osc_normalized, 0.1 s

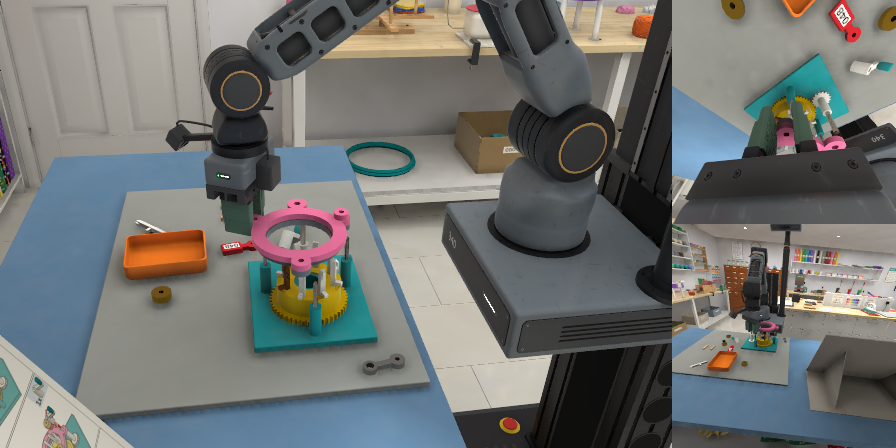R 520 63 139, 0 -1 -100, -46 -89 1, 22. Base. Camera 529 799 573, -15 -84 -52, -99 16 3

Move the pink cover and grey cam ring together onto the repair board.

[0.103, 0.029, -0.023, -0.001, 0.001, -0.177, 1.00, 0.000, 0.000, 0.000]
